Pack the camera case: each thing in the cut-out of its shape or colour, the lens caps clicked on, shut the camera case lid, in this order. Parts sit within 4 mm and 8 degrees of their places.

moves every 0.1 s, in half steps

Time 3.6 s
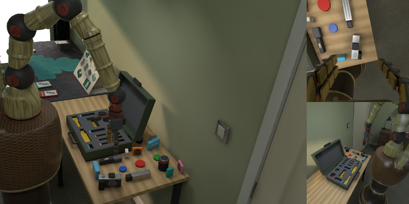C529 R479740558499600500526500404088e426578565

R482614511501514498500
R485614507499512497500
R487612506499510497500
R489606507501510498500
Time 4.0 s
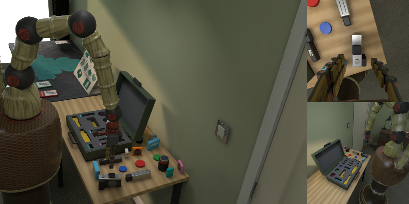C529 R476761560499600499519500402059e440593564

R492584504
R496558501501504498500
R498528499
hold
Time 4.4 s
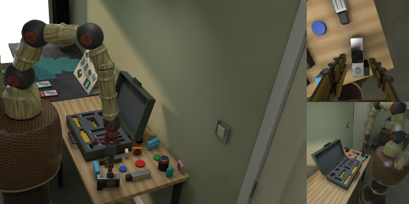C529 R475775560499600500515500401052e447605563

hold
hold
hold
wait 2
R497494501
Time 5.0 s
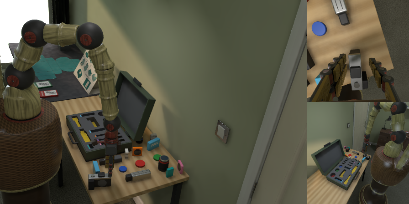C529 R476775560499600500515500401052e447605563

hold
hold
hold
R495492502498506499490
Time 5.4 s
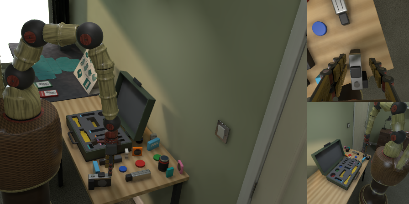C529 R475774560499600500515500401052e447604563

R489486507498516499500
R483486513500526500500
R476490519500532500500
R474494521500536500500
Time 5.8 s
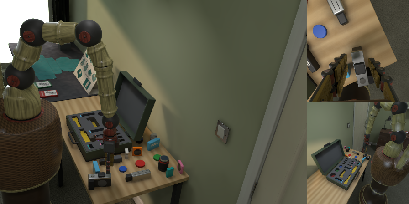C529 R473773562499600499500499400045e446602565

R476496519500538500500
R479498518500538500500
R480500516500538500500
R480498516500538500500
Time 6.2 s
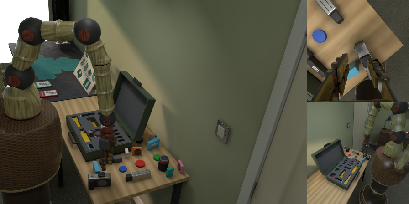C529 R469773566499600499473499404042e444602568

R480498516502538501500
R481500517501538498500
R482500515500538500500
R480500516500538500500
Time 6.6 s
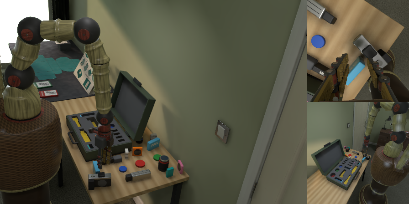C529 R466773569500600499451499413042e443602571

R480500516500538500500
R480502516500538500500
R482500515500538500500
R480502516500538500500
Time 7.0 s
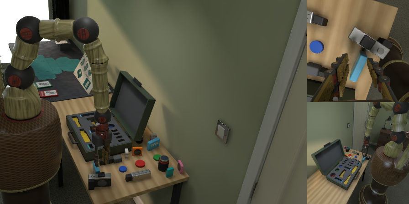C529 R462774573499600499427499432042e441602573

R479502518501536498500
R479502518501536498500
R477502517500538500500
R479506518500536500500
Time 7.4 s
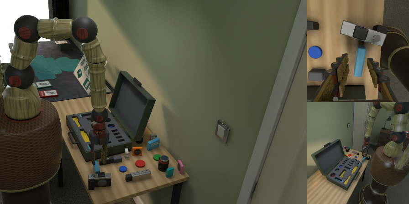C529 R458775576499600499412499453042e439603576

R479508518500530500500
R485512514502520501500
R491514508502512501500
R496510501
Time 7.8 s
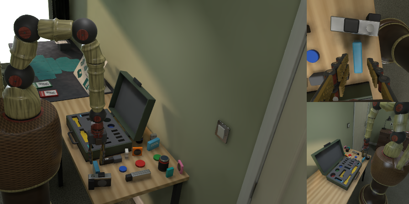C529 R456778579499600500405499468042e440605578

R498502499
hold
hold
hold
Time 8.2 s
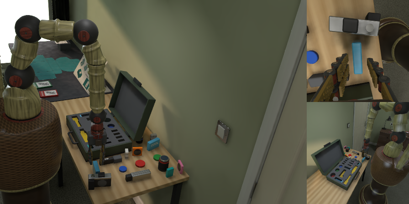C529 R456778579499600500405499468042e440606578

R499518502499498497500
R499538502499496497474
R497546501
R500534500
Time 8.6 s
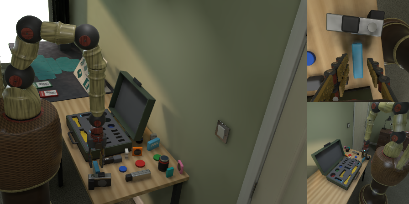C529 R456785579499600499406499467042e441612578

R498518499
hold
hold
hold
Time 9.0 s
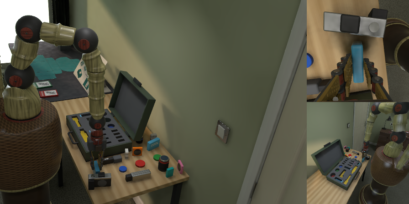C529 R456788579500600499406499467023e440615578

hold
hold
R497496501500500500490
hold
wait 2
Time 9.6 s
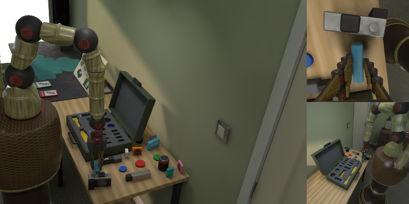C529 R456788579500600499406499467023e440615578

R497476501500496500500
R496452505500492500500
R493430519500486500500
R488422536500480500500
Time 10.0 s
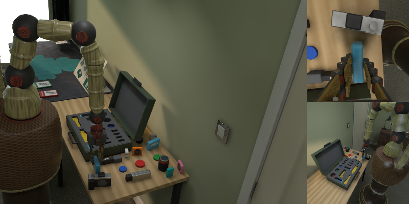C529 R455780581500600499408500462023e438608579

R482424557500472500500
R476432576502468501500
R473446592501464503500
R472460598501462503500
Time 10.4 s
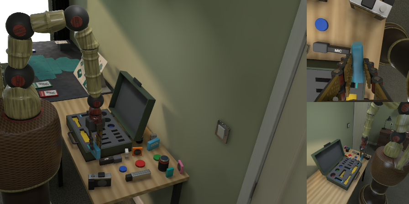C529 R451766597500600499420500440023e429595589

R474472601502460501500
R471478598502460501500
R471484596502462501500
R474486595502462501500
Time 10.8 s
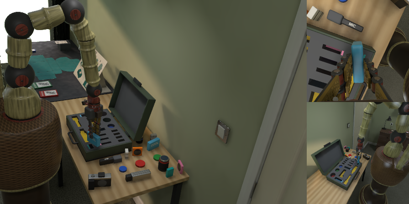C529 R446762615501600499436499423023e422592602

R474492593502460501500
R475494591502460501500
R476496589501460503500
R476496589501462503500
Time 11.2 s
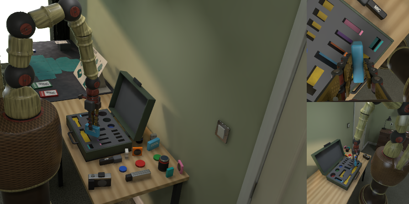C529 R441761636500600499463499407023e416592613

R476498589504462501500
R476498589504460501500
R475498591502460501500
R474498593502460501500
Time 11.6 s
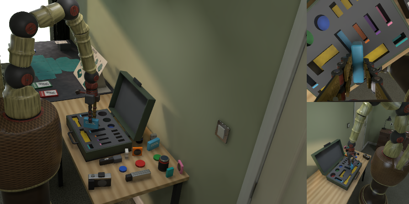C529 R436761654500600499490499401023e412594623

R474500595502460501500
R474498595502460501500
R474498599502462501500
R471502602502462501500
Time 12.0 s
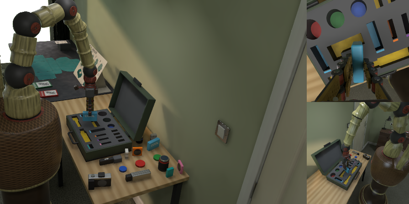C529 R431762674500600499517499401023e407597633

R472504607502462501500
R472506607502464501500
R473510603502468501500
R475516591502472501500
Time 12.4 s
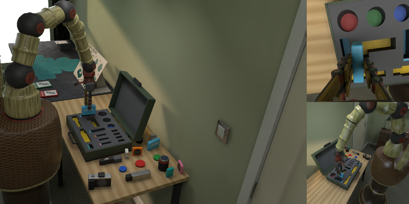C529 R426764694500600499538499407023e403604645

R483520562504482501500
R491522533504490501500
R497514509
hold
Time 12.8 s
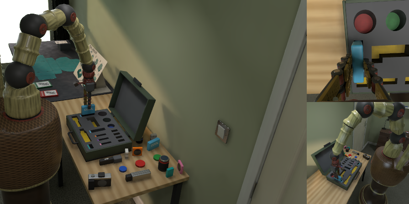C529 R424769703500600500546500411023e402610650

hold
hold
R499496497
hold
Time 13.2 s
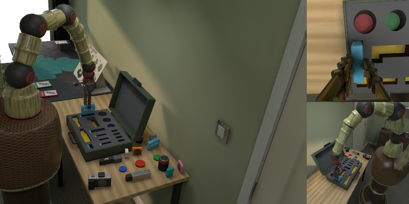C529 R424769703500600500546500411023e402610650

hold
R500494494
hold
hold
hold
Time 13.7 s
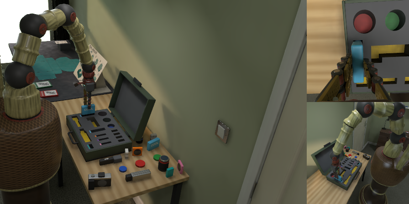C529 R424768702500600500546500411023e402610650

hold
R501498498500498500500
R501504496498498499500
R499506496
R499508496
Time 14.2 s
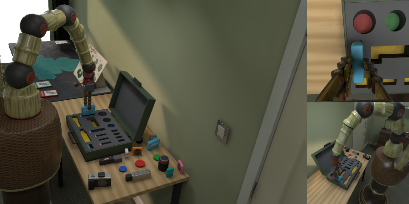C529 R424770702500600499547499412023e402611651

R499508496
R499508496
R499508497
R499506497
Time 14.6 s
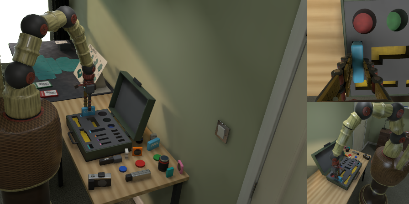C529 R424772702500600499547499412023e402613652

R499508497
R499506497
R499508496
R501508498
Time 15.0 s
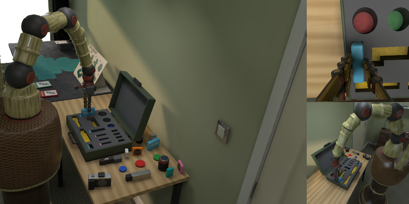C529 R424774702500600499547499412023e403614652

R501508498
R499506497
R499506497
R499508496
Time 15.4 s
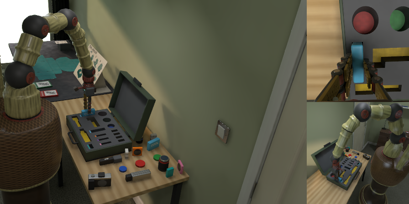C529 R424777702500600499547499412023e403616653

R499508496
R499508496
R499506497500500500510
R499502497500500500508
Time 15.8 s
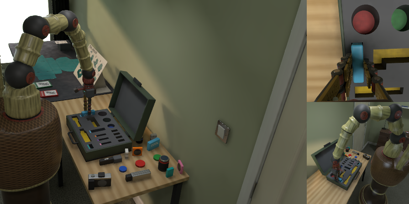C529 R424779702500600499547499412023e403618654

hold
R501498498
hold
hold
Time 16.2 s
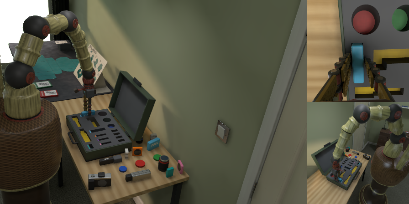C529 R424780702500600499547499412031e403619654

R499496497
hold
hold
R499476497
R500456494501500498520
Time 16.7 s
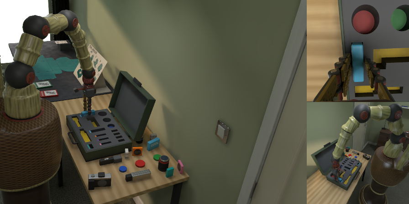C529 R424777702500600499547499412031e403618654

R505448479
R510458453500502500500
R520468424
R528476402499504502500
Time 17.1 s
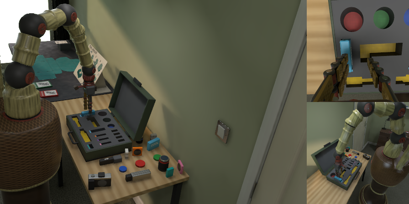C529 R427770692500600500546500411047e404609647

R531484386500506500500
R532488384500508500500
R532492384498508499500
R531494386498508499500
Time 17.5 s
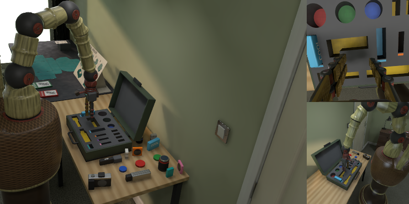C529 R433768669500600500541500409051e409602636

R531496386498508499500
R530496383498508499500
R532496384498508499500
R532498384498508499500
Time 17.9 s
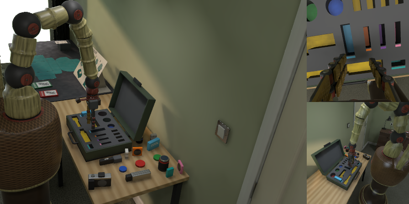C529 R439767646500600500536500407051e416598624

R533498385498508499500
R532498384498508499500
R532498384498508499500
R532498384498508499500
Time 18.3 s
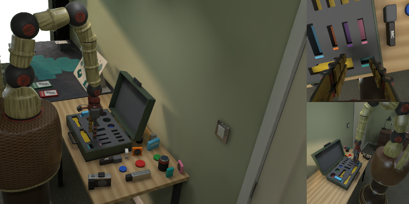C529 R446768623500600500531500405051e424597611

R533498385499508497500
R532498384498508499500
R532500384498508499500
R533500385498508499500
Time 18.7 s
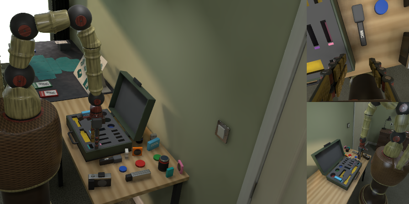C529 R451768603500600501526500403051e431596595

R533500385498508499500
R533500385498508499500
R533504385498508499500
R532508384498506499500
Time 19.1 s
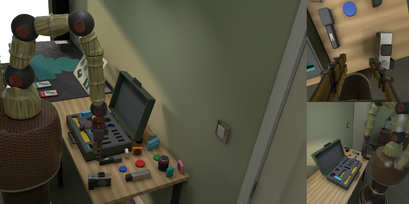C529 R458769577500600501520501402051e436597578

R529514391498506499500
R527518403
R518524434
R510526465498502499500
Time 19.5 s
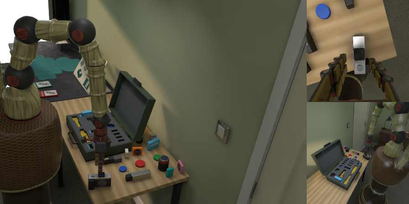C529 R463773560500600501518501402051e440601563

R501518490
hold
hold
hold
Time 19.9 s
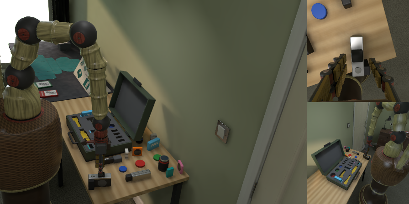C529 R463775560500600500517500401051e441603563

hold
hold
hold
R497498503
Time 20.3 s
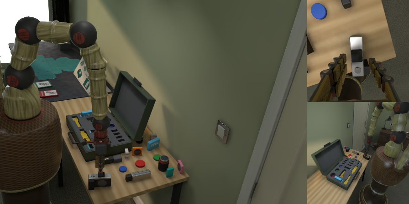C529 R463775560500600500517500401051e441603562

hold
hold
hold
R497514501
R497530501498498499500
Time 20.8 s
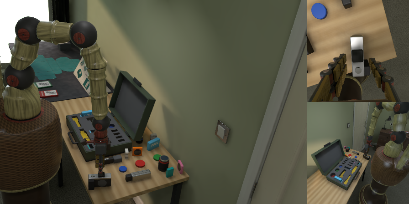C529 R463775560500600500517500401051e442604563

R495544502
R497544501500500500474
R497538501
R498526499
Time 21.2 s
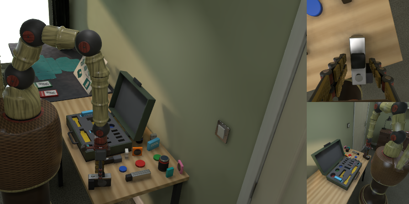C529 R463785560499600500518500402051e447613563

R498512499
hold
hold
hold
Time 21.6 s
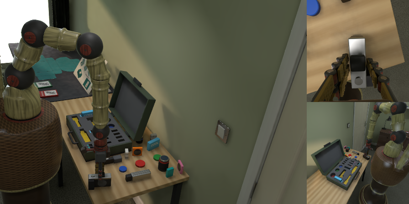C529 R463787560500600500518500402036e447615562

hold
hold
hold
R497476503498502499500
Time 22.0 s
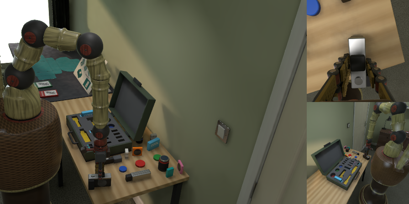C529 R463787560500600500518500402033e448615562

R496452507498506499500
R493428525501512498500
R486418548500518500500
R483424574500522500500
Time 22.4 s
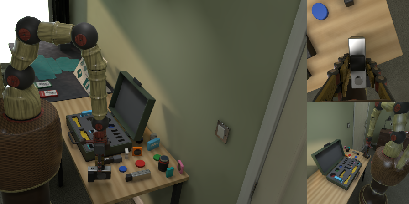C529 R462776565500600499510499400033e441604567

R480438595500526500500
R474456607502530501500
R474466612502532501500
R474476614502534501500
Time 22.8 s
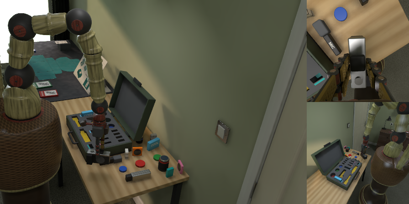C529 R458766585500600498490498401033e432596582

R473482615502534501500
R471486615502536501500
R473490615502538501500
R472494617503538499500
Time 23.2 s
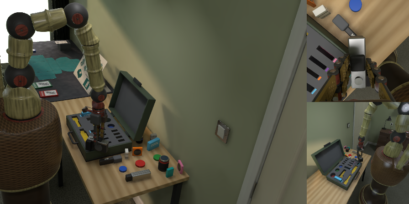C529 R453764605500600498468498405033e426594598

R472496617504538499500
R471496615504538501500
R474496614504538501500
R475496616502536501500
